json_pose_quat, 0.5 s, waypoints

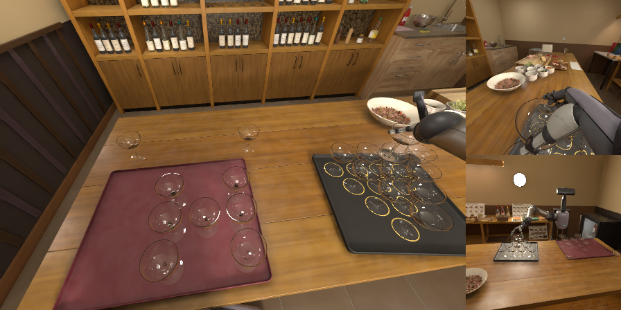R 638 -477 1146, 71 8 -70, 10 -99 0, 81, tips 9 -10 103, 19 89 104, 2 88 103, -12 84 102. Base. Camera 131 7 1500, 68 9 -72, 13 -99 0
{"arm": {"position": [0.638, -0.477, 1.146], "rotation": [0.021, -0.920, -0.047, -0.388], "gripper": 0.081, "thumb": [0.009, -0.010, 0.103], "index": [0.019, 0.089, 0.104], "middle": [0.002, 0.088, 0.103], "ring": [-0.012, 0.084, 0.102]}, "base": [0.000, 0.000, 0.000]}

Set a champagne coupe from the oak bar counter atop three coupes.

{"arm": {"position": [0.637, -0.477, 1.142], "index": [0.019, 0.091, 0.104], "middle": [0.002, 0.089, 0.103], "ring": [-0.012, 0.085, 0.102]}}
